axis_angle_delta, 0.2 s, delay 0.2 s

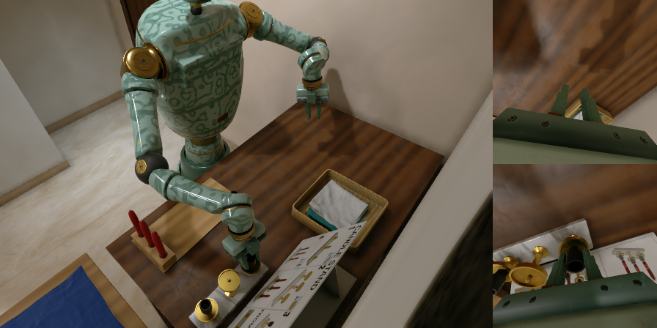R 615 -353 79, 21 -1 -98, 11 99 1, 30. L 438 206 180, 19 1 -98, 87 46 18, 24. Base. Camera 897 -651 897, -48 50 -72, 74 67 -2

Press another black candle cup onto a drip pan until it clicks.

right position: 0.0 0.0 0.6; rotation: 0.87 -0.48 0.07 0.3; gripper: 2.8
left position: 0.0 0.0 0.0
base: 0.0 0.0 0.0
